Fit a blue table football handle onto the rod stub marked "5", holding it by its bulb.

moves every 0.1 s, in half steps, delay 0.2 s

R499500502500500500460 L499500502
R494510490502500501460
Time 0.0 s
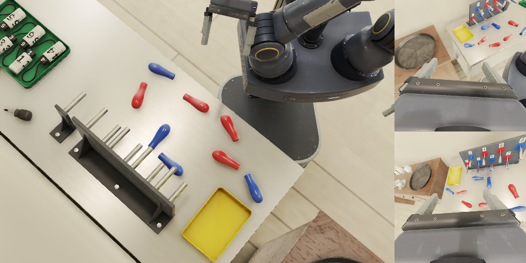C570 R539755392485562423416534543110e624718424 L647761338428559465468517593110e703707434

R489524472506502501460
R481542453510502503500
R471558440514504502460 L498498499
R467570440516504503470
R463578442518504504500
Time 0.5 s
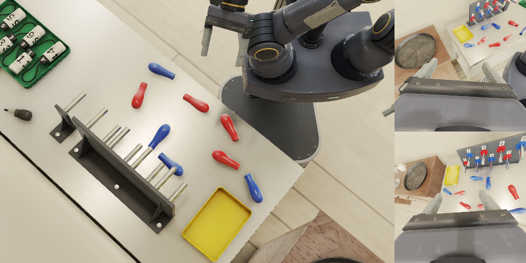C570 R536761385484566426416530545083e623718422 L647761339428559464468517593110e703707434

R459582451518504504500e454474471
R457584461518504504500e443468470
R454588471518504504500e430464475
R451590481518504504500e416464482
R450590494516504503500e401464488
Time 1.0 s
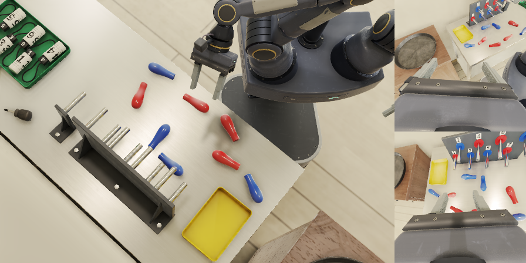C570 R526782372479576439417519552060e613711415 L647761338428559465468517593110e703707434

R450592502516504503500
R449594509518504504500
R450594511518504504500
R452592512515504505500
R454592513513504504500
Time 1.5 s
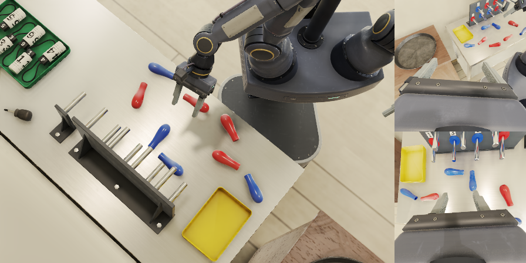C570 R513806371476584452418509557060e585702413 L647761338428559465468517593110e703707434

R461582508512504503500
R470566499510502503500
R484542497506502501500
R495518497
hold
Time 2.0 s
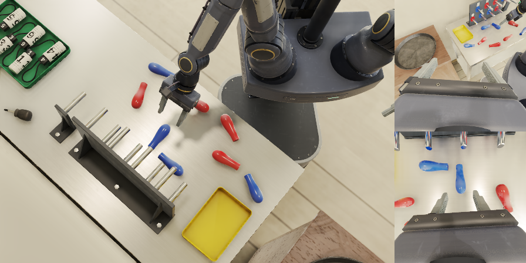C570 R503826372473588462419501559060e548705419 L646761338428559465468517593110e703707434

hold
hold
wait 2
R503498504
hold
hold
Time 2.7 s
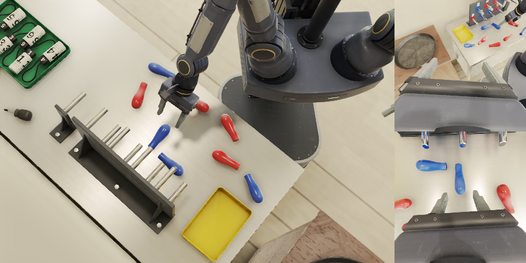C570 R503828371472588462420500560060e543706420 L646761338428559465468517593110e703707434

hold
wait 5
R498518499503498499500e454518527
R492528489500500500500e421534549
R482536482e400550556
R476542475496500503500e395564547
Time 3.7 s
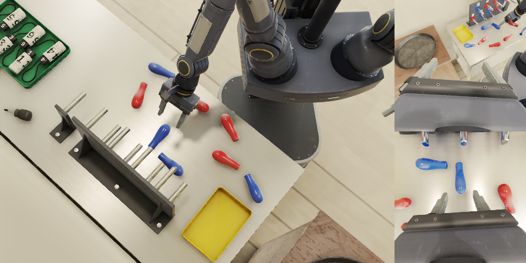C570 R503829371473589464419500559060e542707420 L647761338428559465468517593110e703707434

R485548475e403570526
R489542481e422562518 L502500501
R493530488e448544511
R496514494e476522504
Re493508501
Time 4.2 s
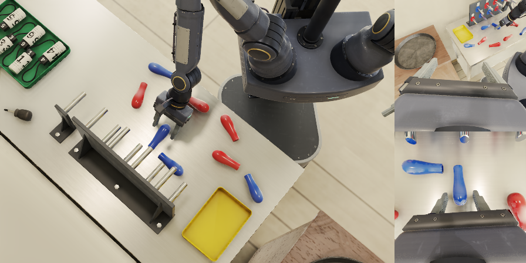C570 R499840366472588462419500559060e517722430 L646761338428559465468517593110e703707434

hold
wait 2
R501498503500500500460
R501498503500500500460
R501498503500500500460
hold
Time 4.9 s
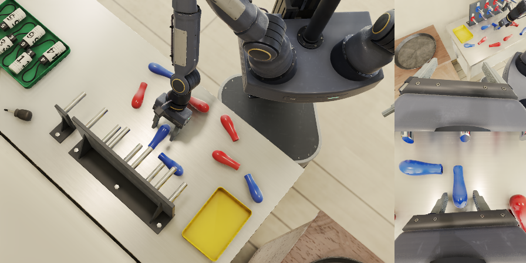C570 R498842365472588462419500559060e514725431 L646761338428559465468517593110e703707434

hold
R502500501499500502460
R502500501499500502465
hold
hold
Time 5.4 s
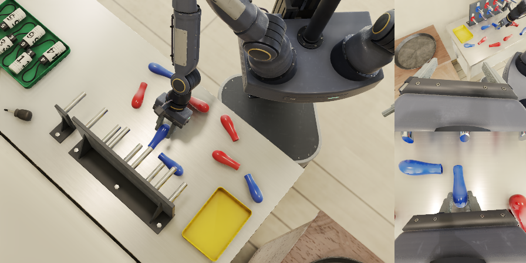C570 R498842365472588462419499559034e514725431 L646761338428559465468517593110e703707434

R502488501
R502468501501502503500
R501444507502504510500
R502426514503506517500e612418456
R498440514506506520500
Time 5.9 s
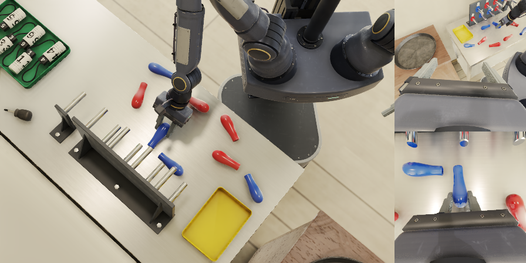C570 R498838366470588463420498560034e518722430 L646761338428560465468517593110e703707434

R491470505507506521500
R482498496505506518500
R480508490503506512500
R485506490503504508500
hold
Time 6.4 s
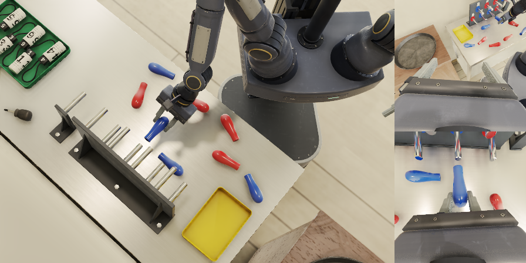C570 R496829367454583469425483564034e531712424 L646761338428559465468517593110e703706434

R500498500499500502500
hold
hold
hold
R498498495
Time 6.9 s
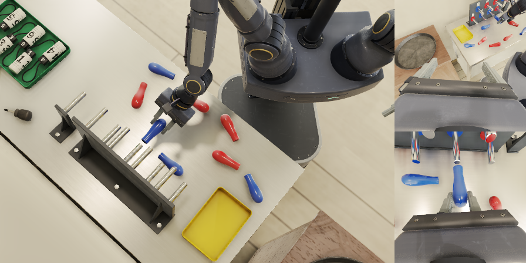C570 R495829366452582470426480565034e526715425 L646761338428559465468517593110e703706434

R495498491
R494498490
R493496492
R493498492
R492498489
R487498485
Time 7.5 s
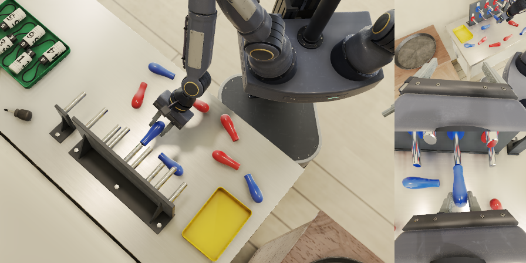C570 R493829363452582470426480564034e525716424 L646761338428559465468517593110e703706434

R482498478500500500500
R479498474
R477498473
R477498473
R477498473
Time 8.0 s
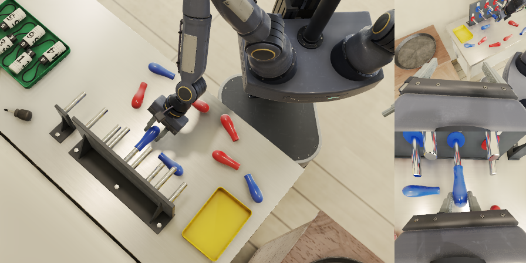C570 R489829359452582470427480565034e521718423 L646761338428559465468517593110e703706434

R484498479
hold
hold
hold
R491496487
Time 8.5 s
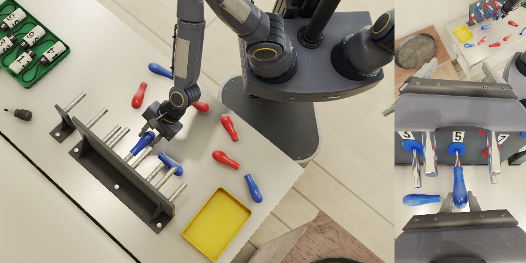C570 R486829355452583471427480565034e518721422 L647761339428559465468517593110e703706434

R484496479e482516500
R479498474
R479496474
R482496478
R486496482
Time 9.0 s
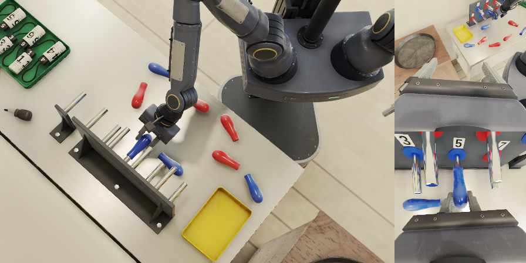C570 R483829352452583471427480565034e515723421 L646761339428559465468517593110e703706434

R491496487
hold
hold
hold
R499496497
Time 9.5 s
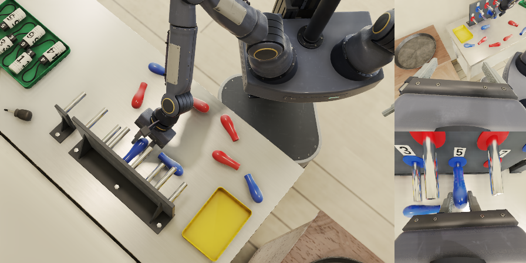C570 R481829349452583471427480565034e514725420 L647761339428559465468517593110e703706434

R502496501
R504496502
hold
hold
R504498502500500500526
hold
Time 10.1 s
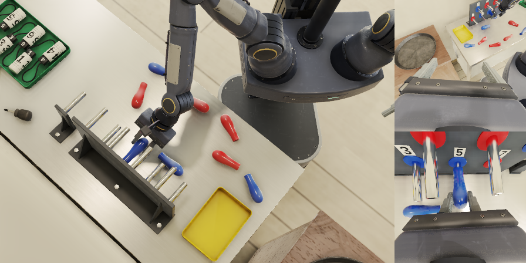C570 R481829349451582471427480565034e514724421 L646761338428559465468517593110e703706434

hold
hold
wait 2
R501496503
R509484509
R521470517
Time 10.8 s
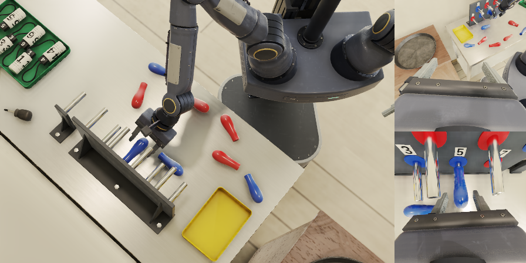C570 R481829349452582470427480565060e514724421 L646761338428559465468517593110e703706434

R535454528
R547446536
R552444543
R553450546
R547460540
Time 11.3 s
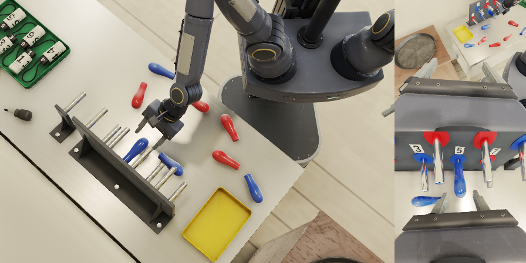C570 R488821354451582470427480565060e528713422 L646761338428560465468517593110e703706434

R537470533
R520484519
hold
hold
hold
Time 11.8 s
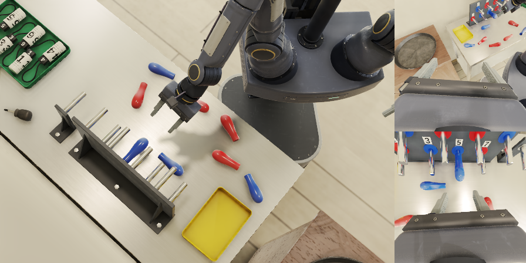C570 R498811363451582470427480565060e558702418 L647761338428559465468517593110e703706434

hold
hold
hold
hold
hold
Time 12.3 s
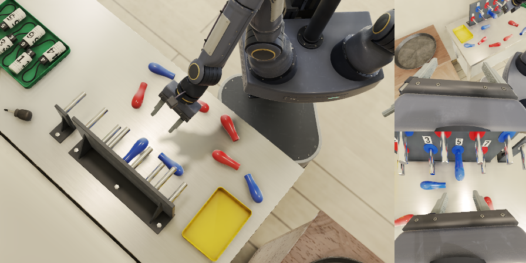C570 R498812363452582471427480565060e557702418 L647761338428559465468517593110e703706434

hold
hold
hold
hold
hold
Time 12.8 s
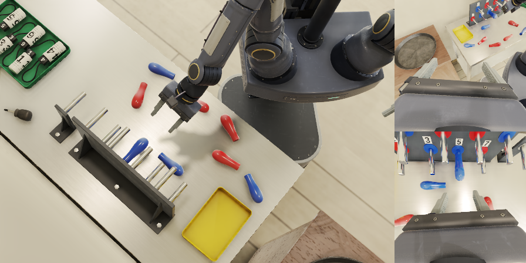C570 R498812363452582471427480565060e557702418 L647761338428559465468517593110e703706434

done
